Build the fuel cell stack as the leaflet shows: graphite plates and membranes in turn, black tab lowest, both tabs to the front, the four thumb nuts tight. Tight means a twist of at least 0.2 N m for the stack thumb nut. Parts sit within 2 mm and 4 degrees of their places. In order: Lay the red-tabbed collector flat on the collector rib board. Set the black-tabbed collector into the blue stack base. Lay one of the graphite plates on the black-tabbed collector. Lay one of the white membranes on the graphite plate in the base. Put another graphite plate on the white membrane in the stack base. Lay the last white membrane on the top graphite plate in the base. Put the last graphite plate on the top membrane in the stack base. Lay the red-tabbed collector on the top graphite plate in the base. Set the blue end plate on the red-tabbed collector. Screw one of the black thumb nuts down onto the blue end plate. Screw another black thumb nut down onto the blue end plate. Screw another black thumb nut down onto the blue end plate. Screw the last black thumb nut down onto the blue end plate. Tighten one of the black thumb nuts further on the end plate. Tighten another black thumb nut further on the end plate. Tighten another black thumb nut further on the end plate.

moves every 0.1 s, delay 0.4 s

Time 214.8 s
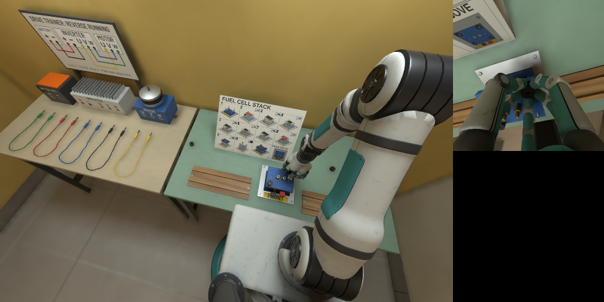C559 R580705342500600501500501400019t500482645i517494645m510513644r489514645l482495645e569548304

Rt500505497i491502495m495495496r505494496l509501495
R501497499500499500500t500501500i500501500m500499500r500499500l501500500
R501496499t500499500i501500500m500500499r500500499l500500499
R501495499500498500500m500500499r500500499l500500499
R501495499500484500500t500500499i500500499m500500499r500500499l500500499
R500494499500465500500t500499499i501499499m501501499r500501499l500500499
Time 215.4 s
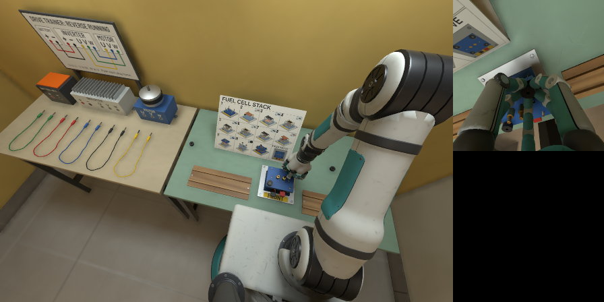C559 R580705342500600501492501400020t500482645i517494645m510514644r489515645l481495646e569548304

R500495498500452500500t500494500i506498500m503505500r498504499l496498500
R501498498500448500500t500492501i507498501m505506502r497506500l494498501
R501499499500448500500i506498501r497505501
R500499499500448500500t500497501i504499501m503504502l497498501
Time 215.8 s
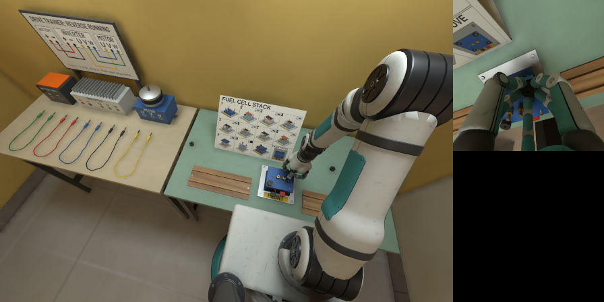C559 R580704342500600500502500400024t500480645i519494646m511515644r487516646l479494646e569547303

R500499499500448500500r499502501
R500500498500448500500l497499501
R501500499501448500500l498500500
R501499499500448500500l499500500
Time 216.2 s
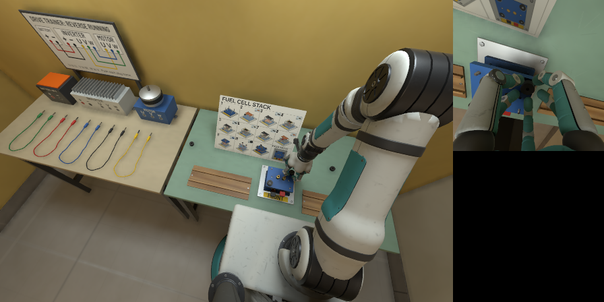C559 R580703342500600500569500428037t500473646i525492646m515520646r484521645l475492646e568547303

R501499499500448500500
R500499499500448500500
R500499498500448500500
R500499499500447500500
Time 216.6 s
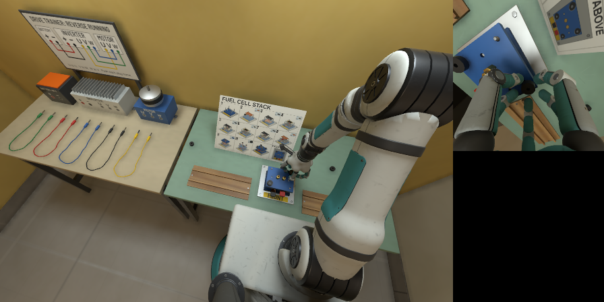C559 R580703342500600500600500497040t500472646i526492646m516522646r483523646l473491647e568547303

R501499499500448500500
R501500499500448500500
R500500499500448500500
R500499499500448500500
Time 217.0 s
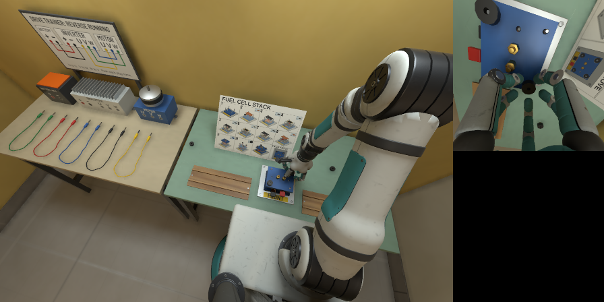C559 R580703342500600500573500568040t500472646i526492646m517522646r483523646l473491647e568547302

R501499499500448500500
R501499498500448500500
R500500497500447500500i502497501
R500499499500447500500
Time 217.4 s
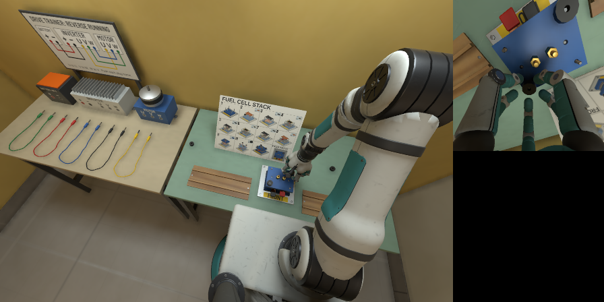C559 R580703342500600500505500600040t500472646i526492646m517522646r483523646l473491647e568547303

R500499499500448500500
R501499499500448500500
R501499499500448500500
R501499499501448500500
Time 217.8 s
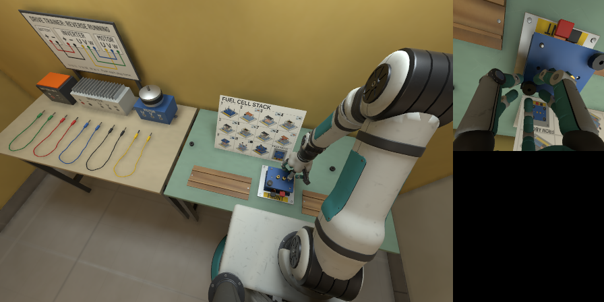C559 R580703342500600500433500574040t500472646i526492646m517522646r483523646l473491647e568547302

R500500498500448500500i500501500
R500501498500448500500
R500502499500448500500
R501503499501454500500
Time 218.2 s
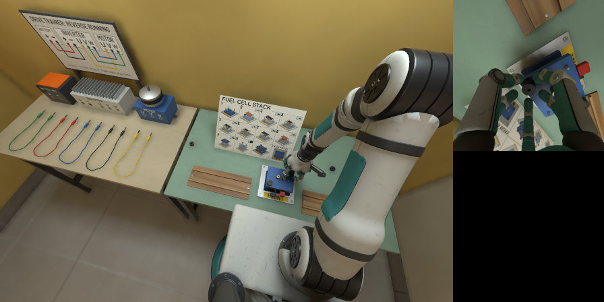C559 R580703342500600500400500506040t500472646i527491647m515522646r483523646l473491647e568547302

R501502499501473500500
hold
hold
R500500499i499500500
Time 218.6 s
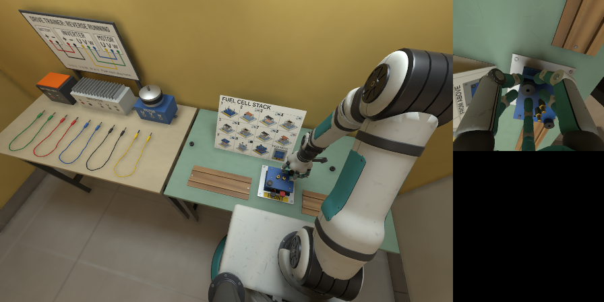C559 R580703342500600500425500434040t500472646i527492647m516523646r483523646l473491647e568547303

R500501499500501500500t500504500i496501500m498497500r502497500l504501500
Rt500507500i495501500m496494500r504495500l507502500
R501500499500501500500t500504500i495501500m497496500r505493500l505502500
Rt500504500i495501500m497496500r503496500l505502500
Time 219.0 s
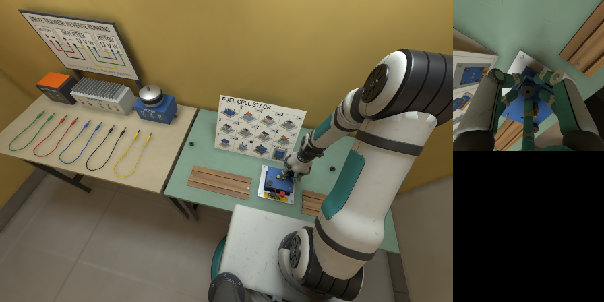C559 R580704342500600500442500418040t500472646i527492647m516523646r483523646l473491647e569547303

R501499499500501500500t500504500i495502500m497496500r503496500l505502500
R500499499500503500500t500502499i496501498m498497498r502497498l504501498
R500500499500507500500t500508496i488504493m493490493r508489493l513504493
R501500499500524500500t500508495i488504492m493490492r508488492l513504492
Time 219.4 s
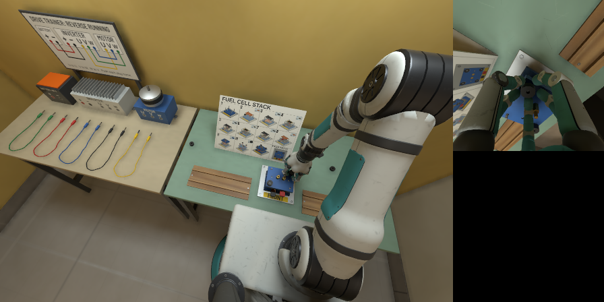C559 R580705342500600500441500419030t500477646i523492647m514519647r486519646l478493647e569548304

R501500499500542500500t500509494i487505492m492490492r509487491l515505491
R501499499500550500500t500512493i483506490m489486490r511483488l519506488
R501499499500552500500t500515491i479508486m486482486r513479484l524507484
R501499499500552500500t500518489i476509483m484480483r515476481l527508481
